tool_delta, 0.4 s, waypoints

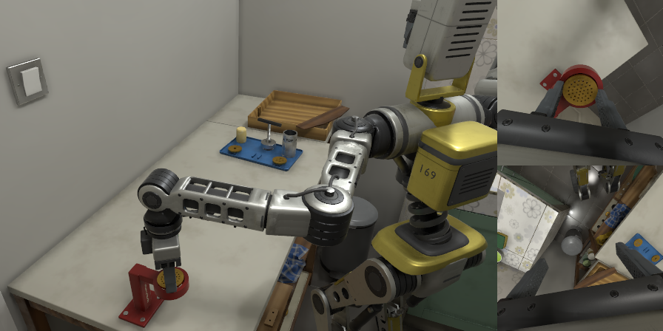R 524 261 1181, 0 100 0, -91 0 -41, 110. L -148 595 564, 0 100 0, 24 0 -97, 53. Base. Camera 1533, 1 51 86, 100 -2 0

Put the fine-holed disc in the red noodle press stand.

R500500500 L500500500500500500515 B500500500
